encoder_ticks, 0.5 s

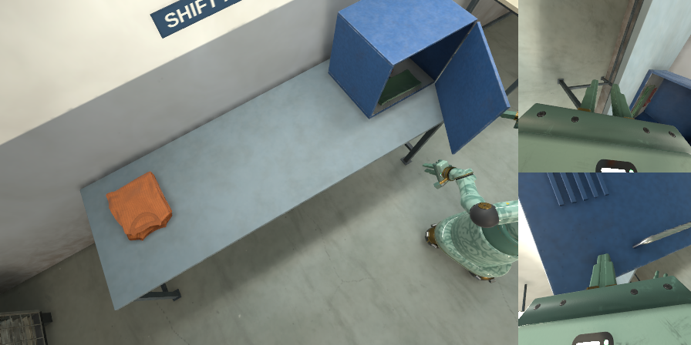R joints 56 -1 -66 102 26 -75 -23, 493 179 362, 72 60 -33, -26 -21 -94, 0. L joints 39 77 -79 112 21 -52 17, 423 437 96, 64 17 -75, 73 20 66, 24. Torso joints 419. Base. Camera 75 1309 1547, 40 -2 -92, -30 -95 -11
2685,2036,1297,3203,2343,1192,1782,0,2494,2930,1147,3322,2288,1458,2237,24,419,0,0,2048

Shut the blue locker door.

2723,1926,1288,3028,2296,1253,1785,0,2494,2930,1147,3321,2288,1459,2236,24,419,0,0,2048
